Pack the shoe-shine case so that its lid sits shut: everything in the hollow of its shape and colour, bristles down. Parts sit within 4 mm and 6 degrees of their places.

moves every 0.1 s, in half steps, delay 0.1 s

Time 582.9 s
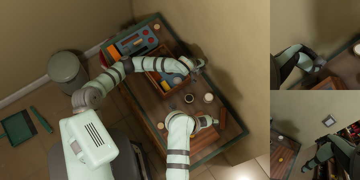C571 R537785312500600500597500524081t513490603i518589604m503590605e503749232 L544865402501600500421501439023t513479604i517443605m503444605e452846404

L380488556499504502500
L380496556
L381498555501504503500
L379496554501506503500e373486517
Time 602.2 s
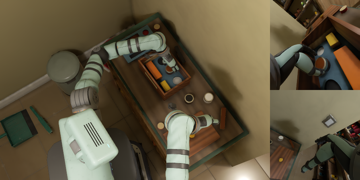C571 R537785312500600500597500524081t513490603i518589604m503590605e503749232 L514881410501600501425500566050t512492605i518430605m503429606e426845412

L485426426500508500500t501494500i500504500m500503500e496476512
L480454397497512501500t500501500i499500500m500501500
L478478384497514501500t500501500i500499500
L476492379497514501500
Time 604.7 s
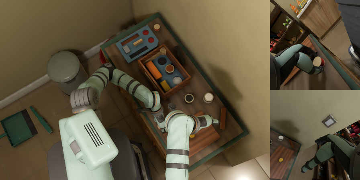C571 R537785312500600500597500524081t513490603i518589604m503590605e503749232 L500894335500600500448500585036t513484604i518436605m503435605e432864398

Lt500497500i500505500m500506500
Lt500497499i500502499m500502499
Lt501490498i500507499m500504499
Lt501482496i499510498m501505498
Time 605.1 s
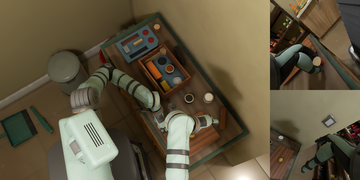C571 R537785312500600500597500524081t513490603i518589604m503590605e503749232 L500894335500600500448500585030t513483605i518440605m503441606e432864398

L499492497t501481495i499511497m501506498
L499474497t501481495i499512497m501507498
L500448500i500513497m500508498
L498418508500498500500
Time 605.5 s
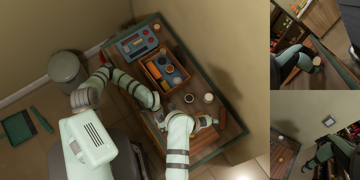C571 R537785312500600500597500524081t513490603i518589604m503590605e503749232 L500891335500600500448500585027t513481604i518441605m504441605e435861400

L494396520500492500500e524444540
L486404552500482500500e490436549
L477426585499472502500e445432557
L471456607499464502500e409440549
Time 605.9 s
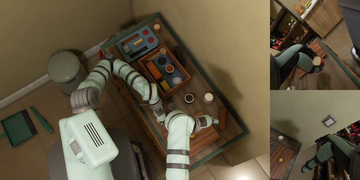C571 R537785312500600500597500524081t513490603i518589604m503590605e503749232 L498871343501600500440500580027t513481604i519441605m503441606e432847411

L469478619500460500500e387450533
L470490625500458500500e384458518
L472494626502458501500e393466505
L477494626502460501500e410476495
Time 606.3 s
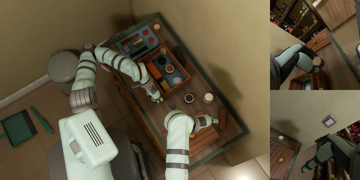C571 R537785313500600500597500524081t513490603i518589604m503590605e503749232 L492866366500600499421501561027t513481604i519441605m503441606e412839415

L480494627502460501500e426484490
L484494629504460502500e447490490
L488492629504460500500e462494491
L495494629503460499500e482496495
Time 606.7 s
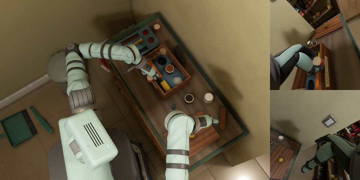C571 R537785312500600500597500524081t513490603i518589604m503590605e503749232 L488865398500600499405500532027t513481604i519441605m503441606e394835413

L500494629502462501500e497496501
L502494630502462501500
L504494629502462501500
L504494629504464500500
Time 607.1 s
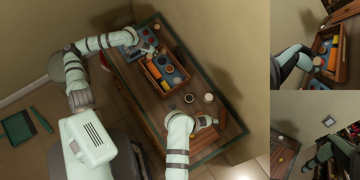C571 R537785312500600500597500524081t513490603i518589604m503590605e503749232 L488864426500600499400500503027t513481604i519441605m503441606e396833414

L503500626504464500500
L502520612503468499500e537512506
L501542593503472499500e538528500
L501564562502480501500
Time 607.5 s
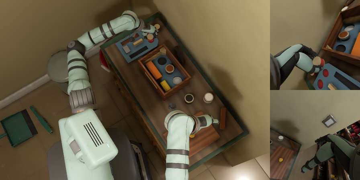C571 R537785312500600500597500524081t513490603i518589604m503590605e503749232 L489866449500600499402500482027t513481604i519441605m503441606e401833416

L498574533504488502500
L495570513
L496556503
L498530499
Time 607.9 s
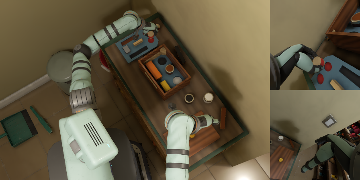C571 R537785312500600500597500524081t513490603i518589604m503590605e503749232 L490882459500600500404500472027t513481604i519441605m503441606e406842413

hold
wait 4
L496496498
hold
hold
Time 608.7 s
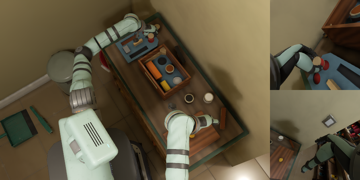C571 R537785312500600500597500524081t513490603i518589604m503590605e503749232 L489885459500600500404500472027t513481604i519441605m503441606e406843413

hold
L497512496
L497528496
L499528497
L499520497
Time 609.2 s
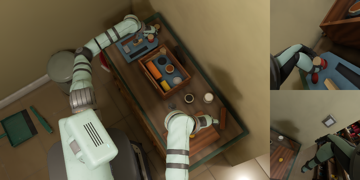C571 R537785312500600500597500524081t513490603i518589604m503590605e503749232 L489889459500600500404500472027t513481604i519441605m503441606e407845412

L499514497
L499510497
L499504497
hold
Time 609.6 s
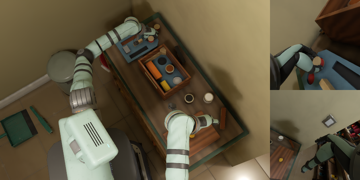C571 R537785312500600500597500524081t513490603i518589604m503590605e503749232 L490893459500600500404500472027t513481604i519441605m503441606e408847411

Lt502481495i498512497
hold
Lt502485496i499509497m501505498
Lt500495499i501503499m500502499
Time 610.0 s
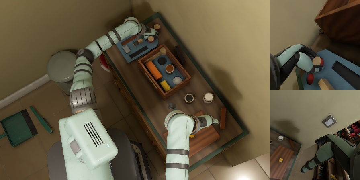C571 R537785312500600500597500524081t513490603i518589604m503590605e503749232 L490893459500600500404500472027t513481604i517441605m503442606e408847411

Lt499500500i501500500m500499500
Lt499501500i501499500m500499500
Lt500502500i500498500m500498500
Lt500502500i500498500m500497500
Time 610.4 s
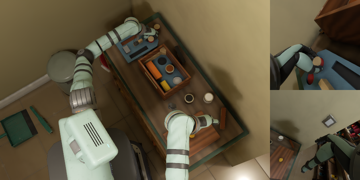C571 R537785312500600500597500524081t513490603i518589604m503590605e503749232 L490893459500600500404500472030t513483605i518440605m503440606e408847411

Lt500504500i500496500m500496500
Lt500503500m500496500
Lt500501500
Li499499500
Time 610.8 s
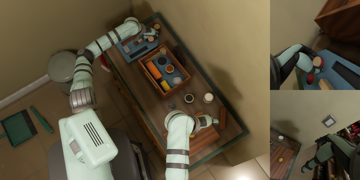C571 R537785312500600500597500524081t513490603i518589604m503590605e503749232 L490893459500600500404500472038t513486605i519436605m503435606e408847411

L496492498
L497474496
L500448496t500499500m500501500
L505418491498500499500t500495499i500503499m500502499
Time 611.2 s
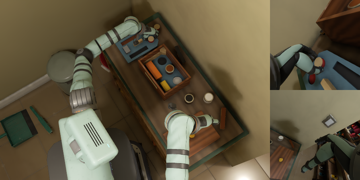C571 R537785312500600500597500524081t513490603i518589604m503590605e503749232 L489890459500600500404500472038t513486605i518435605m503435606e407846411

L513398480498502499500t500499500i500502500m500502500
L532408452500506500500i500501500
L553430426500508500500e523476512
L567460408500510500500e537496506
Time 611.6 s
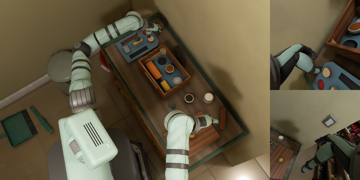C571 R537785312500600500597500524081t513490603i518589604m503590605e503749232 L495871451500600500403500474035t513484604i518437605m503437605e406836416

L573484401498510499500
L576496400498510499500
L574498399498512499500
L575496397499512497500
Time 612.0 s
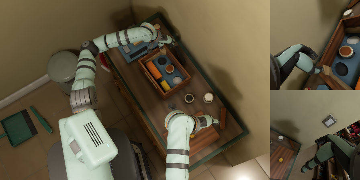C571 R537785312500600500597500524081t513490603i518589604m503590605e503749232 L514868428499600500401499483035t513485604i518437605m503437606e419836417

L576496395499512497500e578528485
L576496395498512499500e584530479
L575496397498512499500e586524473
L574496399500512500500e588520467
